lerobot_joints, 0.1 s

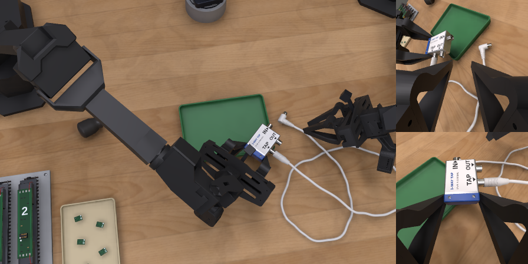R joints 36 47 62 50 77 74, 414 -25 54, -43 61 -66, 81 59 3, 44. L joints 29 29 92 57 65 27, 400 101 75, -28 -71 -65, -53 67 -52, 27. Camera 647 -209 863, -36 11 -93, 28 96 0
{"right_j1.pos": 35.9, "right_j2.pos": 47.3, "right_j3.pos": 61.8, "right_j4.pos": 50.4, "right_j5.pos": 76.7, "right_j6.pos": 74.1, "right_grip.pos": 67, "left_j1.pos": 29.4, "left_j2.pos": 29.2, "left_j3.pos": 91.8, "left_j4.pos": 56.7, "left_j5.pos": 64.8, "left_j6.pos": 27.1, "left_grip.pos": 42}

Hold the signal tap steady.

{"right_j1.pos": 39.2, "right_j2.pos": 47.3, "right_j3.pos": 62.1, "right_j4.pos": 51.0, "right_j5.pos": 75.4, "right_j6.pos": 74.7, "right_grip.pos": 60, "left_j1.pos": 30.3, "left_j2.pos": 29.8, "left_j3.pos": 91.9, "left_j4.pos": 57.2, "left_j5.pos": 64.0, "left_j6.pos": 26.9, "left_grip.pos": 42}
